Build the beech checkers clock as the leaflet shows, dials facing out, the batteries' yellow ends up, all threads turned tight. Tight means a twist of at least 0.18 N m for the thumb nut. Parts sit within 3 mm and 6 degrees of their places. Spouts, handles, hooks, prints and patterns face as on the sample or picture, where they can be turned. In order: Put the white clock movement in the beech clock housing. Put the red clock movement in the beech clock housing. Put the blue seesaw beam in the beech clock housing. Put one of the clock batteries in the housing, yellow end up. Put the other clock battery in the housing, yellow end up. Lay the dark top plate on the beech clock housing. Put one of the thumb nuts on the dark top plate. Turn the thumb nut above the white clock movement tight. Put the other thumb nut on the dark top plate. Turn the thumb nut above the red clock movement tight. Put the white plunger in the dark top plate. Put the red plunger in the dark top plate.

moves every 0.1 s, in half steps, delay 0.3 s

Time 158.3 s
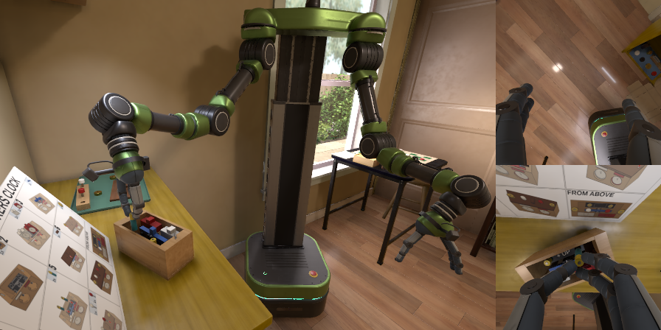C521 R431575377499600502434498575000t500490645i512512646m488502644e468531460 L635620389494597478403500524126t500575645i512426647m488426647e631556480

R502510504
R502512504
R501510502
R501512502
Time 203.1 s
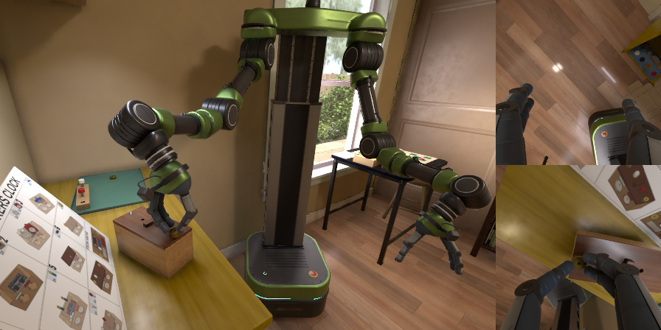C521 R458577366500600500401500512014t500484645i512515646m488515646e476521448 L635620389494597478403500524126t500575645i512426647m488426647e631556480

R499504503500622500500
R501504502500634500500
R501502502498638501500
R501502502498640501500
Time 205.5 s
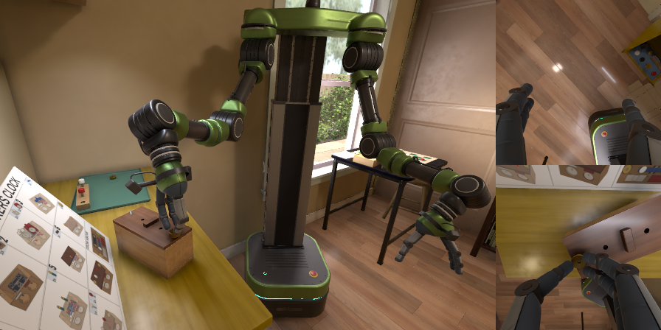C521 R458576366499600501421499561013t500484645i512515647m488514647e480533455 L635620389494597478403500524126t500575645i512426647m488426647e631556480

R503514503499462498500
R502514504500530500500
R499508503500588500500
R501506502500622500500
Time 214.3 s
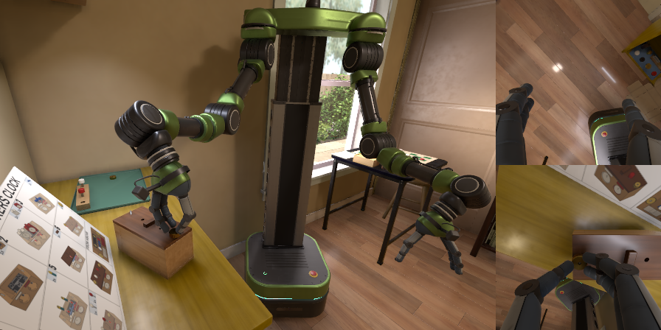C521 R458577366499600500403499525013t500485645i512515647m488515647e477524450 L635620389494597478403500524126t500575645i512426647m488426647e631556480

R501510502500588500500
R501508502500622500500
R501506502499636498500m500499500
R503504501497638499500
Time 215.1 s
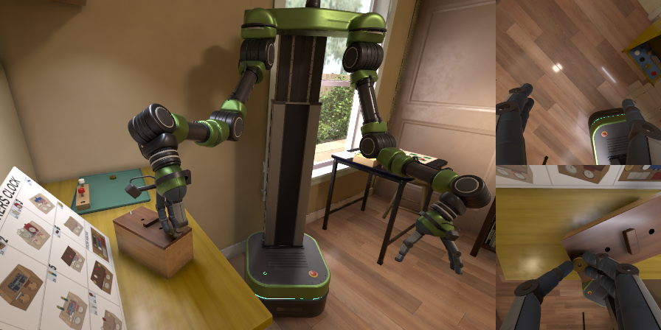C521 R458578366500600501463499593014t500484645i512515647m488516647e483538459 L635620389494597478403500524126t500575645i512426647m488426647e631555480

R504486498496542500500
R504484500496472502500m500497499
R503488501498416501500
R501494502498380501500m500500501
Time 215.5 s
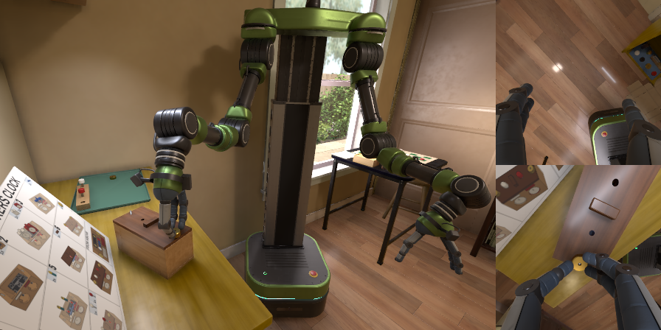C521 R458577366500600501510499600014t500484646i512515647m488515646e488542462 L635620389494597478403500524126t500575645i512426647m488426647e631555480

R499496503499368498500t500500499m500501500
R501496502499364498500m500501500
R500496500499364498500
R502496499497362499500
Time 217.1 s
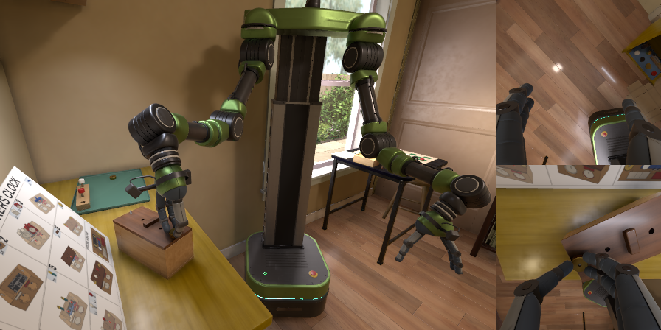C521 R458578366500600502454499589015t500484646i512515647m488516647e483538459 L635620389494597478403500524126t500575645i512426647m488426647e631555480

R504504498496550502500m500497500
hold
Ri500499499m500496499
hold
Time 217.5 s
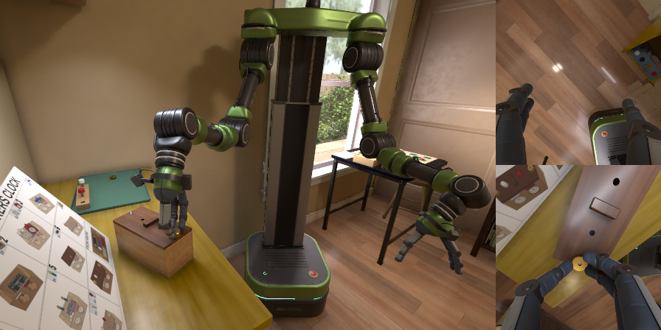C521 R458578366500600501512499599015t500484646i512515647m488516647e488543462 L635620389494597478403500524126t500575645i512426647m488426647e631555480

R502502499t500501499i500498499
R502494499m500495498
R503484501498494501500
R503484501498456501500
R501488502500410500500i500497500
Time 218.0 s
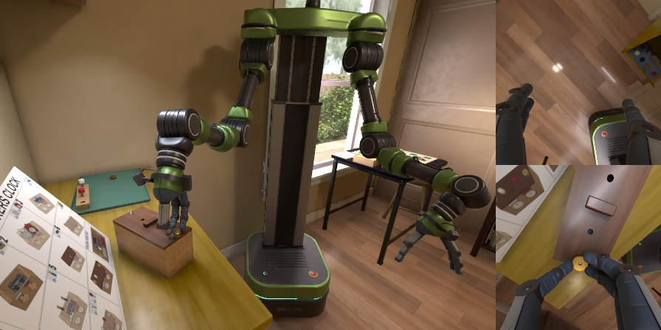C521 R458578366500600501514499599015t500484645i512516646m488516647e488543462 L635620389494597478403500524126t500575645i512426647m488426647e631555480

R501492502500378500500
R501496502499368498500i500499500m500501500
R500496500497364499500i500501500m500502501
R500496500497364497500m500503501
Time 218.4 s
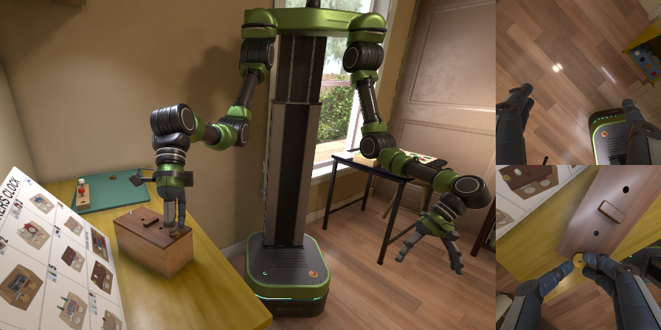C521 R459577366499600502471498596011t500485645i512514646m488512646e485540461 L635620389494597478403500524126t500575645i512426647m488426647e631556480

R501496502499364498500
R502498504499372498500
R503506503499410498500
R503514503499460498500
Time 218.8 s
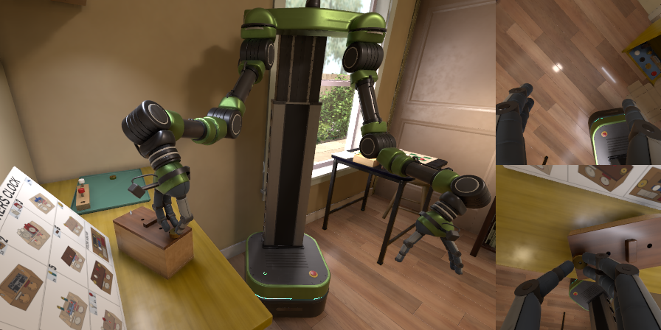C521 R458577366499600500410499544013t500485645i512514646m488514646e478529453 L635620389494597478403500524126t500575645i512426647m488426647e631556480

R501514502500530500500
R501508502500586500500
R501506502500622500500t500500501
R501506502499636498500
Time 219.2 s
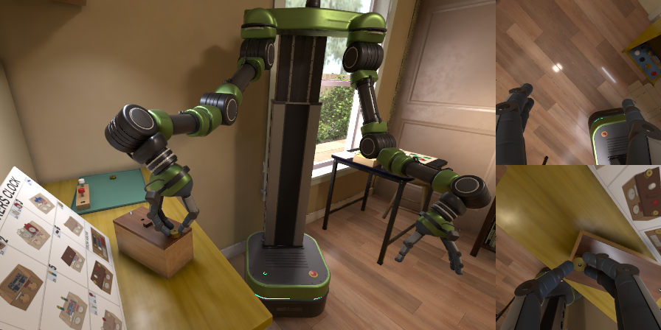C521 R458578366500600500401500513013t500485645i512515646m488515646e476521448 L635620389494597478403500524126t500575645i512426647m488426647e631556480

R503506501497640499500m500499500
R503506501497640499500t500499500
R503506503498640501500m500498500
R503502501498632501500
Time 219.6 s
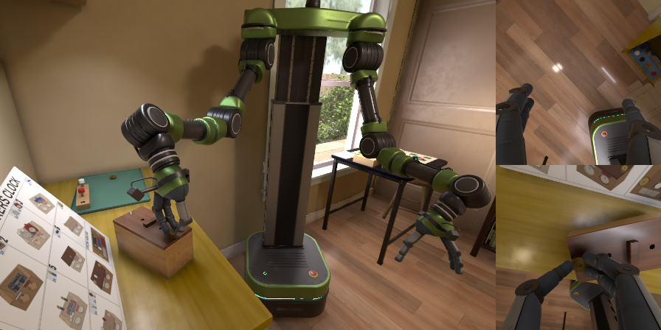C521 R458578366500600501437499577014t500485646i512515646m488516646e481535457 L635620389494597478403500524126t500575645i512426647m488426647e631555480

R502494499496592502500m500497500
R502484499496542502500
R504484500496472502500i500500501m500497500
R503488501498416501500t500501500
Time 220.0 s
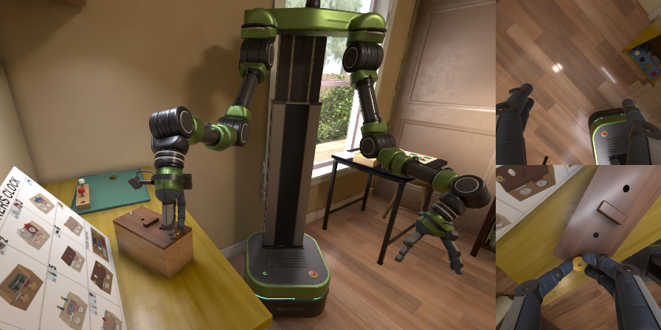C521 R458578366500600502506498600015t500484645i512515646m488516647e487542462 L635620389494597478403500524126t500575645i512426647m488426647e631555480

R501494502500380500500i500499500m500501500
R501496502499368498500m500501500
R500498500499364498500
R500498500497364499500
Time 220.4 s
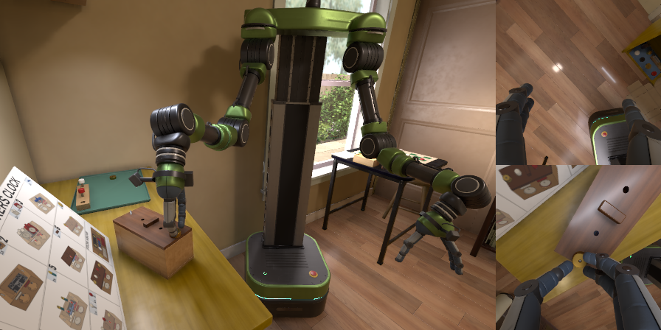C521 R459577366499600501472498596013t500484645i512515647m488513647e485540461 L635620389494597478403500524126t500575645i512426647m488426647e631556480

R501496502497362499500
R503498503499370498500
R503506503499410498500
R503514503499462498500
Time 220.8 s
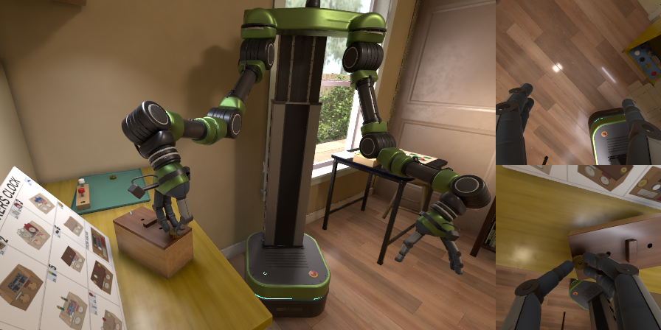C521 R458577366499600500410499544013t500484645i512515647m488515647e478529453 L635620389494597478403500524126t500575645i512426647m488426647e631556480

R501514502499530498500
R500508500500586500500
R501506502500622500500
R501506502500636500500
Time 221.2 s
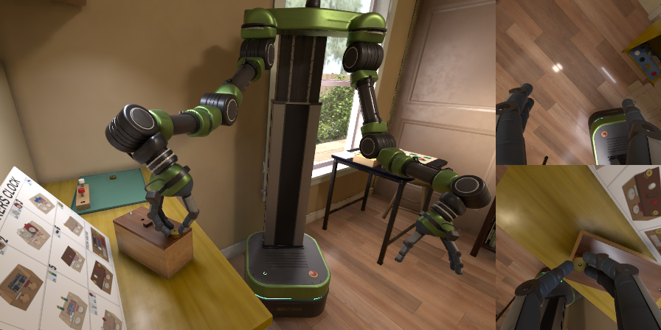C521 R458578366500600500402500519014t500484645i512515647m488515647e476521448 L635620389494597478403500524126t500575645i512426647m488426647e631556480

R503506501497640499500
R503506501497640499500m500498500
R503506501497640499500
R503504501496632500500
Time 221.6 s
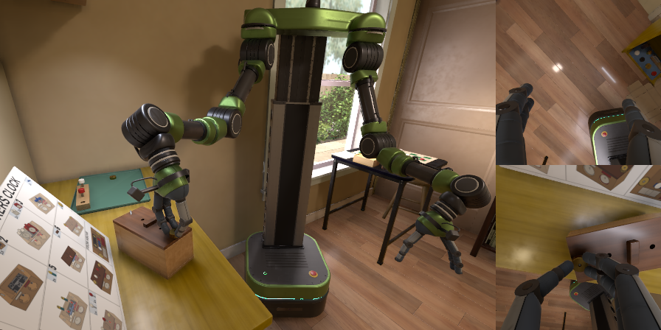C521 R458578366499600501436498577014t500484645i512515647m488516647e481535457 L635620389494597478403500524126t500575645i512426647m488426647e631555480

R504504498496592502500
R504504498496548502500
Rm500497499
hold
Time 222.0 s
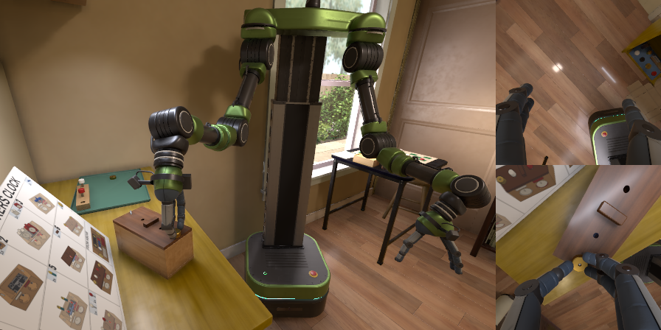C521 R458578366500600501510499600015t500484645i512515647m488516647e487542462 L635620389494597478403500524126t500575645i512426647m488426647e631555480

Rm500496499
R504502500t500495500i500503499m500501500
R504494500498500501500t500492500i500506499m500504500
R503484501498492501500t500492500i500507499m500505500
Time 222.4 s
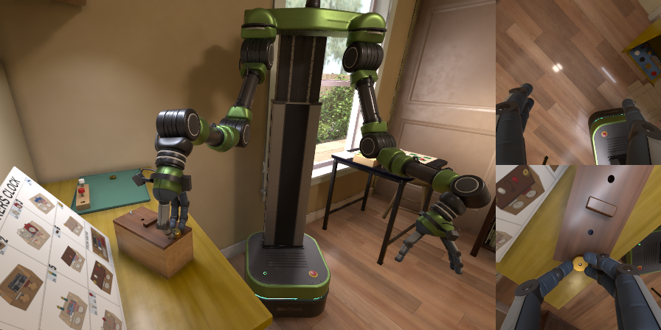C521 R458579366500600501513499599015t500484646i512516647m488516647e488543462 L635620389494597478403500524126t500575645i512426647m488426647e631555480

R503484501498460501500t500496500i500506500m500506500
R499488503500426500500t500499500i500502500m500503500
R502494504499402498500t500501500i500500501
R501496502499394498500i500499501
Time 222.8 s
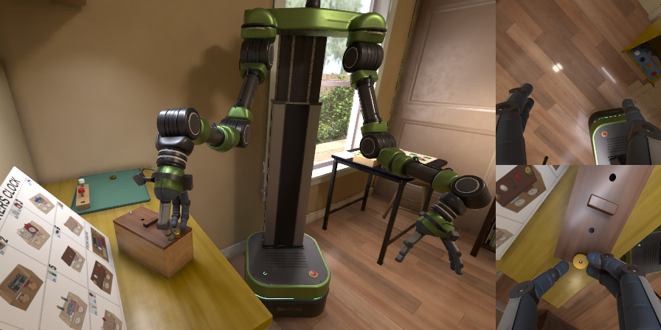C521 R459577366499600501500499600029t500476646i512523646m488521646e488542462 L635620389494597478403500524126t500575645i512426647m488426647e631556480

R500496500497390499500
R500496500497390499500i500499500
R501496502499390498500
R502496504500390500500
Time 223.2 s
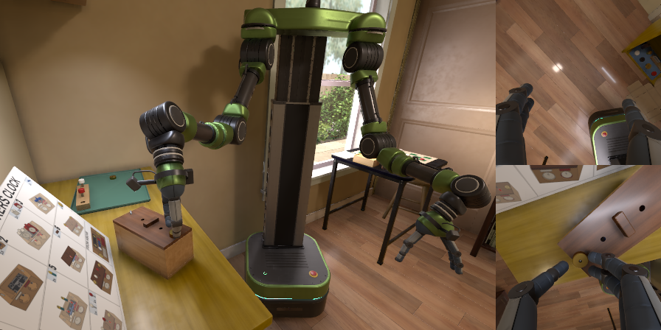C521 R459577366500600501440499580028t500477646i512522647m488521647e482537459 L635620389494597478403500524126t500575645i512426647m488426647e631556480

R502496504500390500500
R502496504499396498500
R502496504499426498500
hold
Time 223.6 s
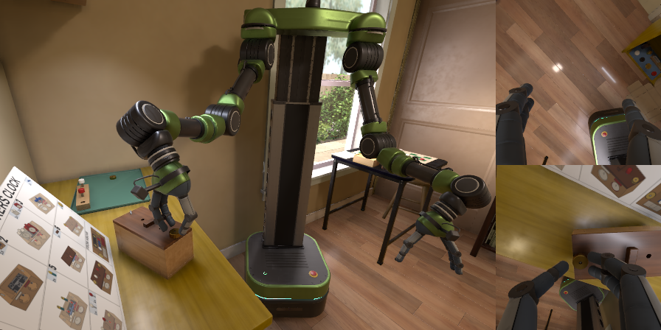C521 R459577366499600500406499533028t500477646i512522647m488521647e477526451 L635620389494597478403500524126t500575645i512426647m488426647e631556480

R503498503
hold
hold
R501502502
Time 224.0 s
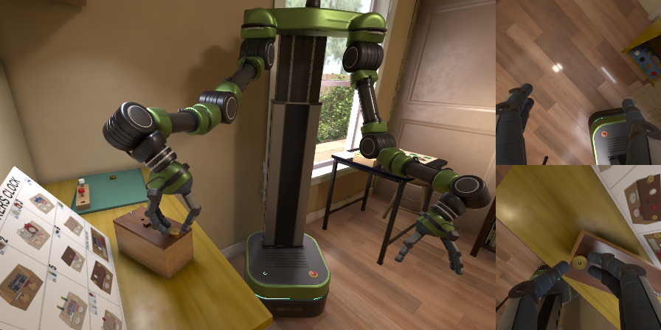C521 R459577366500600500400500501028t500477646i512522647m488521647e476518446 L635620389494597478403500524126t500575645i512426647m488426647e631556480

R501508502
R501512502
R502512504
hold
R502502504
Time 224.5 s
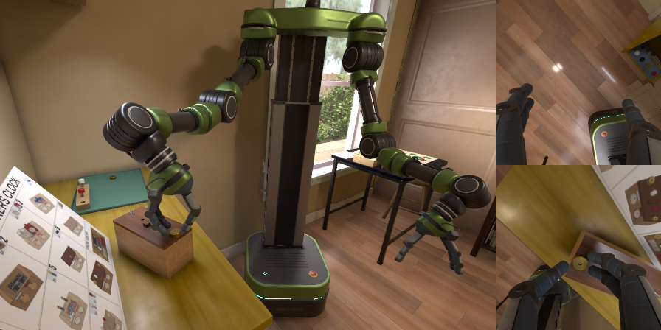C521 R459578366500600500400500501028t500477646i512522647m488521647e476517446 L635620389494597478403500524126t500575645i512426647m488426647e631556480

hold
hold
hold
Rt500505500i500495500m500495500
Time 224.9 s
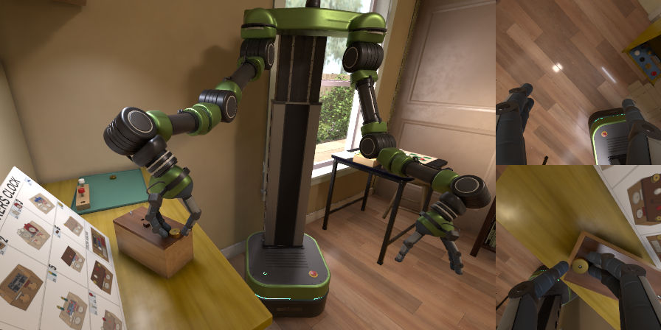C521 R459579366500600500400500501028t500477646i512522647m488521647e476517446 L635620389494597478403500524126t500575645i512426647m488426647e631556480

hold
R502496504t500505500i500495500m500495500
Rt500505500i500495500m500501500
Rt500505500i500495500
Rt500500499i500495500
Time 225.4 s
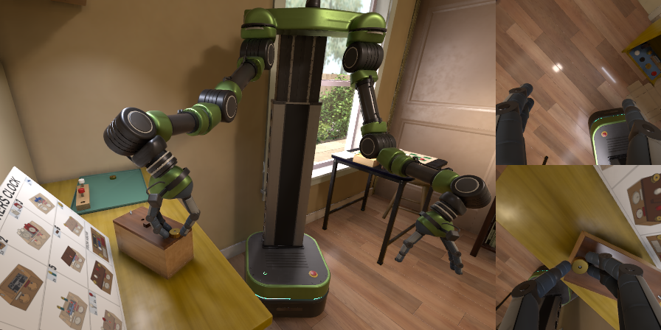C521 R459579366500600500400500502020t500482646i512518647m488519647e475517446 L635620389494597478403500524126t500575645i512426647m488426647e631556480

Ri500494500
Rt500511496i500492497m500490497
Rt500521491i500486493m500483494
Rt500518493m500486495
Rt500510496i500494497m500490497
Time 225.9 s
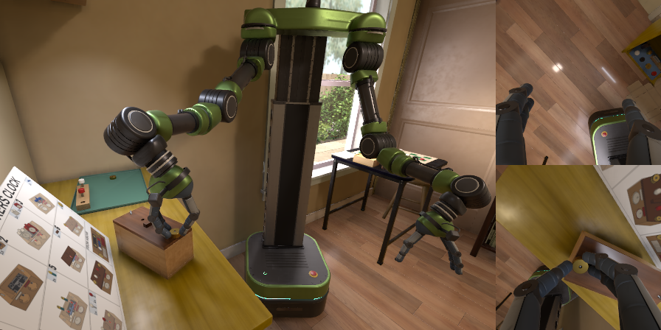C521 R459579366500600500400500502016t500484645i512513647m488520647e475517446 L635620389494597478403500524126t500575645i512426647m488426647e631556480

Rm500493498
hold
Rt500503500i500499500m500496499
Rt500501500i500501500m500497499
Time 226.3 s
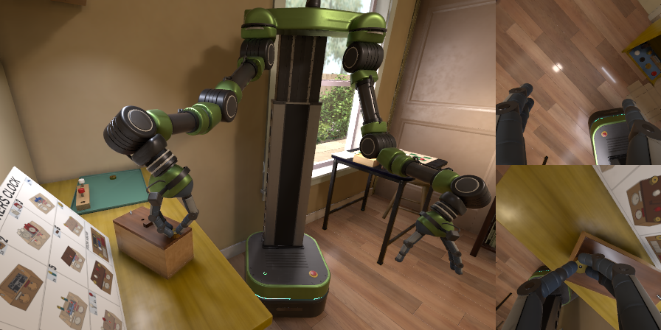C521 R459578365500600500400500501007t500490643i512509645m488518646e476517445 L635620389494597478403500524126t500575645i512426647m488426647e631556480

hold
Rt500501500m500496499
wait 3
R500504506500504500500
R500506506500512500500
R500506506500530500500
R500506504501548502500
R502506504502560499500
R502506506502564499500
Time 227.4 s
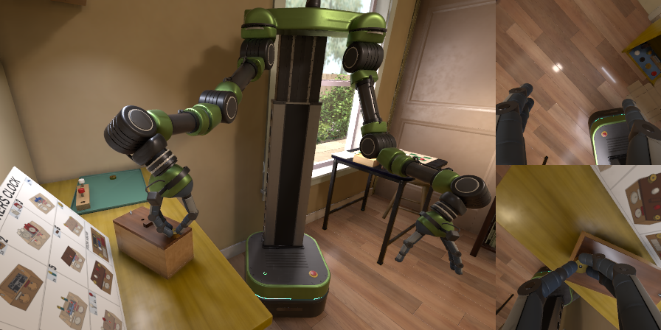C521 R459578365500600499400500508007t500490643i512509645m488518646e476519447 L635620389494597478403500524126t500575645i512426647m488426647e631556480

R502506506500552500500
R502506506500536500500
R502506506500520500500
hold
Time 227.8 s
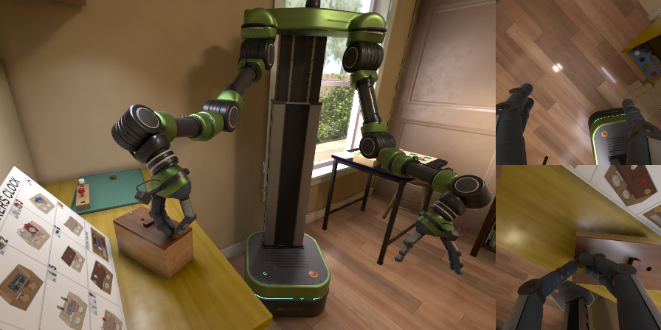C521 R459578365500600500410500544007t500490643i512509645m488518646e478528452 L635620389494597478403500524126t500575645i512426647m488426647e631556480

hold
hold
R502506504502524499500
R502508504502548499500
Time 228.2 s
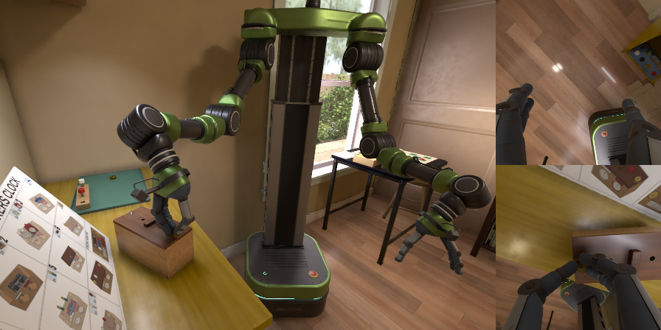C521 R459578365500600500413500550007t500490643i512510645m488518646e478530453 L635620389494597478403500524126t500575645i512426647m488426647e631555480

R502508504500564500500
R502508504500568500500
R503508503499570498500
R503508503499570498500
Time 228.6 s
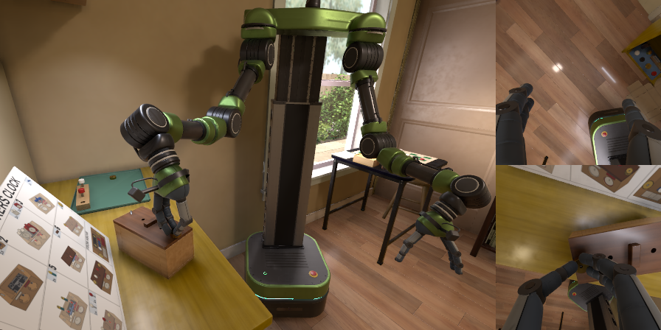C521 R458578365500600500426500567007t500491643i512510645m488518646e480533456 L635620389494597478403500524126t500575645i512426647m488426647e631555480

R503508503500570500500
R505508502500568500500
R505506502500554500500
R507506501499538498500
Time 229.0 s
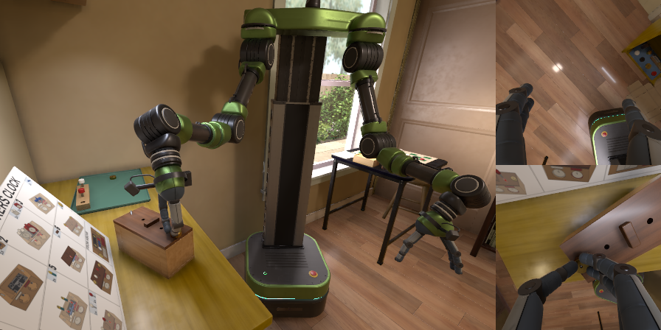C521 R458578366500600500459500591007t500491643i512510645m488519646e483539460 L635620389494597478403500524126t500575645i512426647m488426647e631555480

hold
hold
hold
hold
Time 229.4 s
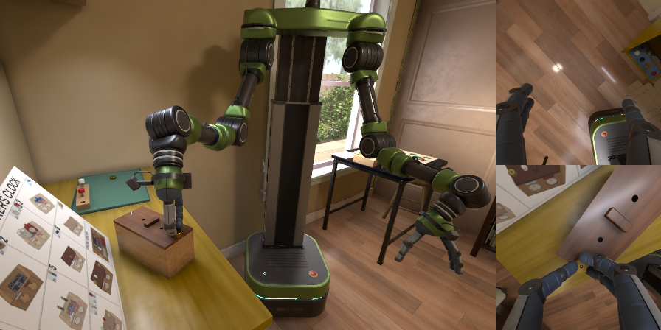C521 R458578366500600500485500599007t500491643i512510645m488519646e486541462 L635620389494597478403500524126t500575645i512426647m488426647e631555480

R507494501t500499501i500500501m500495499
R507482501500490500500t500494501i500505501m500498499
R505482502500458500500t500489502i500510501m500501500
R503484503500422500500t500488502i500511501m500503500
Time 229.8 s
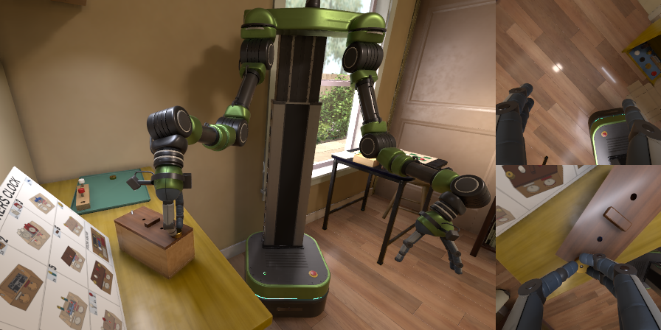C521 R458578366500600500485500599007t500491643i512510645m488519646e486541462 L635620389494597478403500524126t500575645i512426647m488426647e631555480

R502492504500398500500
R502496504500388500500
R501498502499386498500
R501498502499386498500
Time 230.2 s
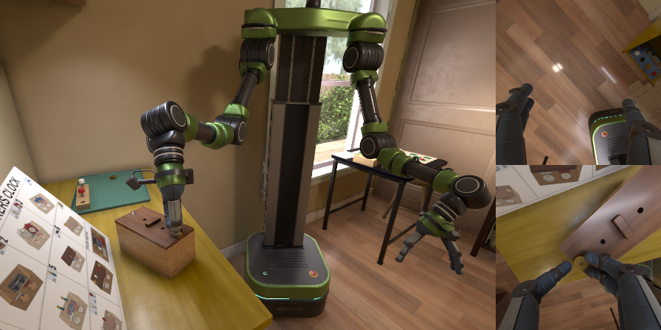C521 R459576366499600500442499582025t500479645i512520646m488521646e483538459 L635620389494597478403500524126t500575645i512426647m488426647e632556480

R501496502499386498500
R502496504499392498500
R503494503499424498500
R504496505
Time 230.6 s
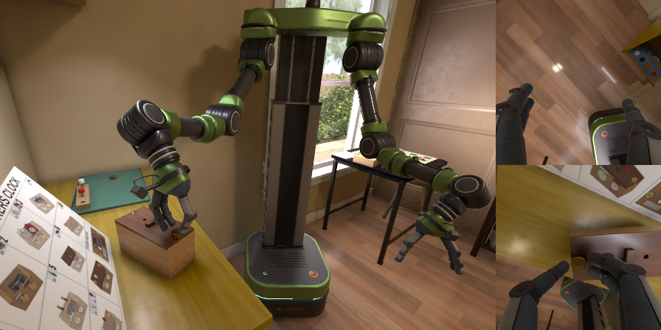C521 R459576366499600500406500534027t500478646i512521646m488521646e477526451 L635620389494597478403500524126t500575645i512426647m488426647e631556480

R503496503500488500500
R502498504
hold
hold
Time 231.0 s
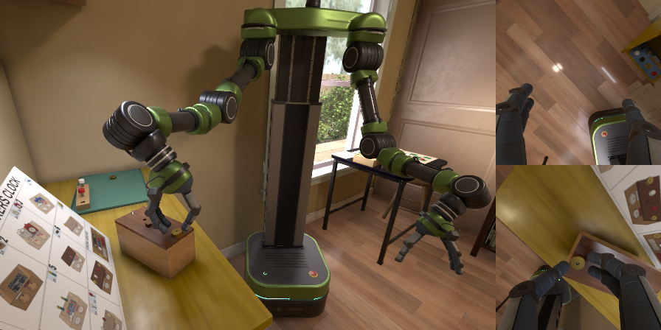C521 R459576366501600500400501501027t500478646i512521646m488521646e476518446 L635620389494597478403500524126t500575645i512426647m488426647e631556480

R506504504
R509510505
R509514505
R505512502
R503508503
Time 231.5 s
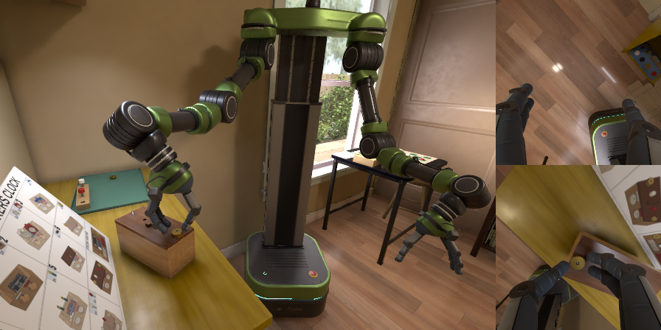C521 R459577366500600500400500501027t500478646i512521646m488521646e476518446 L635620389494597478403500524126t500575645i512426647m488426647e631556480

hold
hold
hold
Rt500504500i500496500m500496500
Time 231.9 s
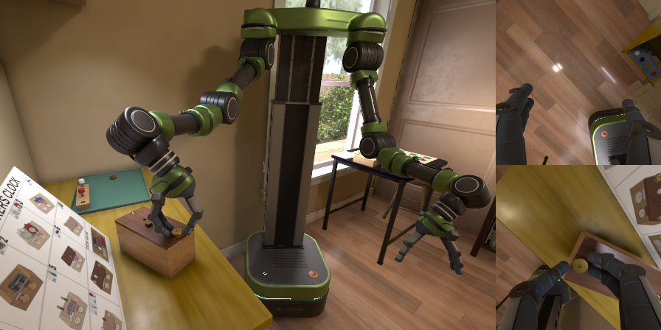C521 R460579366500600500400500501027t500478646i512521646m488521646e476518446 L635620389494597478403500524126t500575645i512426647m488426647e631556480

Rt500505500i500495500
R502496504t500505500m500496500
Rt500505500i500495500m500501500
Rt500505500i500495500
Rt500500499i500495500
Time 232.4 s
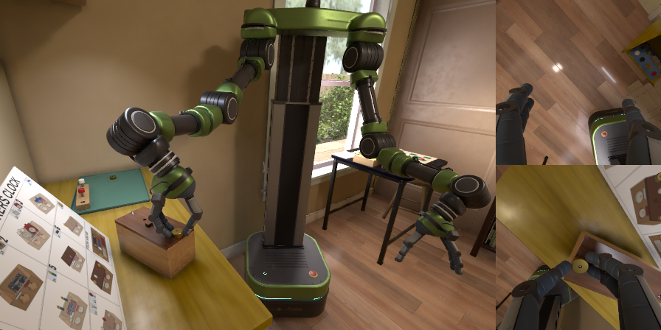C521 R460579366500600500400500501020t500482646i512517646m488520647e476519446 L635620389494597478403500524126t500575645i512426647m488426647e631556480

Rt500505498i500497499m500495499
Rt500515493i500490495m500487496
Rt500516493i500489495m500487496
Rt500514494
Rt500506498i500495499m500493498
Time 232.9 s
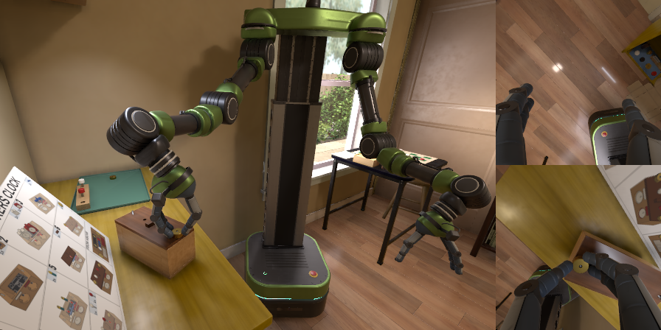C521 R460579366500600500400500501016t500484645i512514647m488520647e476519446 L635620389494597478403500524126t500575645i512426647m488426647e631556480

hold
Rt500506498i500495498m500493498
Ri500494498m500492498
Rt500508497i500493497m500492497
Rm500491497
Rt500509496i500492497
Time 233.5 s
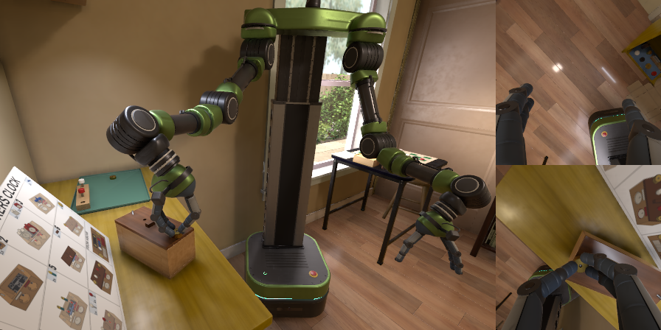C521 R460578366500600500400500501007t500491643i512511646m488517646e476518446 L635620389494597478403500524126t500575645i512426647m488426647e631556480

Rt500510495i500492496m500490496
hold
Rt500512495i500490496m500489496
hold
Rt500513494i500489495m500487495
hold
R500504504500504500500t500514493i500488495m500486495
R500506504500512500500t500515492i500487494m500485494
R499506503500532500500
R497506503500554500500t500517492i500486494m500484494
R497506503500568500500
R497506503500572500500t500518490i500485493m500483493
R498506505502574499500
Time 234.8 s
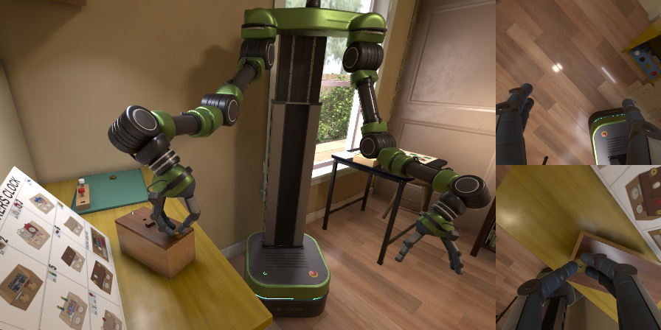C521 R460578366500600499402500522007t500491643i512511646m488517646e477523449 L635620389494597478403500524126t500575645i512426647m488426647e631556480

R498506505502572499500t500519489i500483492m500481492
R498506505500558500500
R500506506500538500500
R500506506500520500500
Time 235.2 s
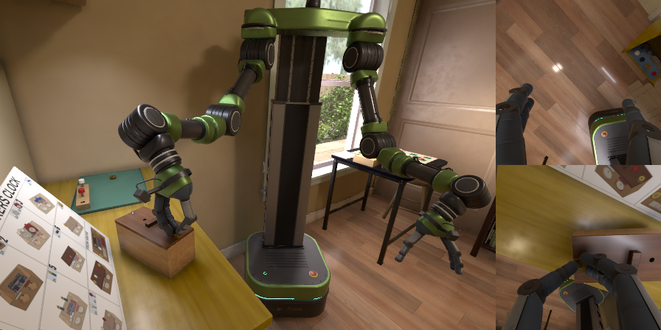C521 R459578366500600500420500560006t500491643i512511646m488517646e479532455 L635620389494597478403500524126t500575645i512426647m488426647e631555480

hold
hold
hold
R500506506502518499500
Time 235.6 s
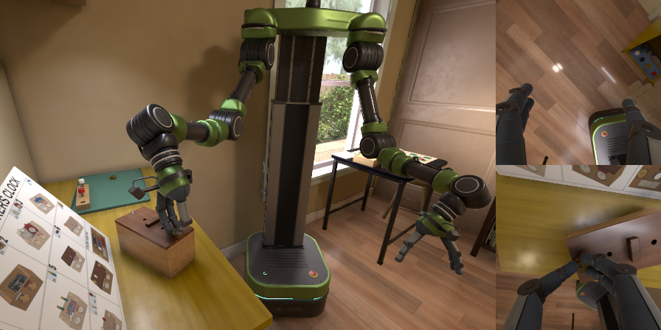C521 R459578366500600500428500569006t500491643i512511645m488517646e481535457 L635620389494597478403500524126t500575645i512426647m488426647e631556480

R500508506502534499500
R500508506500536500500
R500508506500530500500
hold
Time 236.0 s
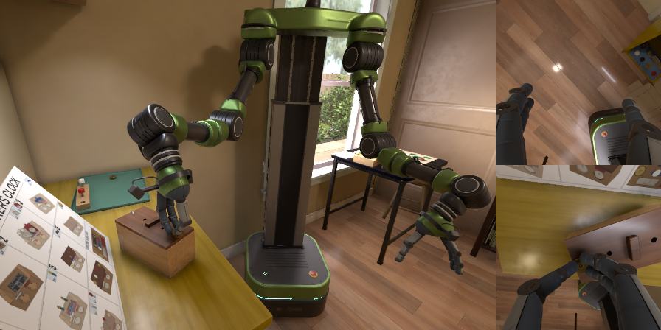C521 R459578366500600500436500577006t500491643i512511645m488517646e481536458 L635620389494597478403500524126t500575645i512426647m488426647e631556480

R500508506502510499500
hold
hold
hold
